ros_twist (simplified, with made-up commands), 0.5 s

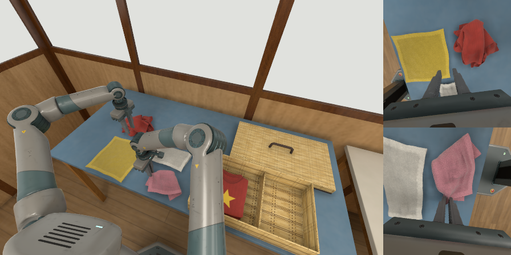R 466 184 818, 0 0 -100, -100 0 0, 9. L 616 392 931, 0 0 -100, 100 1 0, 36. Base. Camera 117 -190 1658, 64 26 -72, 38 -92 1

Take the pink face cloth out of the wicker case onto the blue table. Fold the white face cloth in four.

right_twist: {linear: {x: 0.000, y: -0.002, z: 0.000}, angular: {x: 0.00, y: 0.00, z: 0.00}}
right_gripper: {position: 0.005}
left_twist: {linear: {x: -0.001, y: -0.002, z: 0.000}, angular: {x: 0.00, y: 0.00, z: 0.00}}
left_gripper: {position: 0.036}
cmd_vel: {linear: {x: 0.000, y: 0.000}, angular: {z: 0.000}}
